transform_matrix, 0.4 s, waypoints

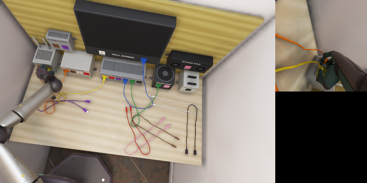R 741 241 58, 73 5 -69, -3 100 4, 2, tips 19 34 106, 23 58 108, 7 45 63, -10 43 56, -22 42 50. Base. Camera 310 -265 1158, 33 -6 -94, 12 -99 11
matrix: -0.687 -0.033 0.726 0.741 0.006 0.999 0.051 0.241 -0.727 0.039 -0.685 0.058; gripper: 0.002; thumb: 0.019 0.034 0.106; index: 0.023 0.058 0.108; middle: 0.007 0.045 0.063; ring: -0.010 0.043 0.056; little: -0.022 0.042 0.050
base: 0.000 0.000 0.000

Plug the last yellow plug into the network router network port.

matrix: -0.688 -0.034 0.725 0.740 0.005 0.999 0.052 0.242 -0.726 0.039 -0.687 0.058; gripper: 0.000; thumb: 0.019 0.044 0.101; index: 0.020 0.050 0.103; middle: 0.007 0.045 0.062
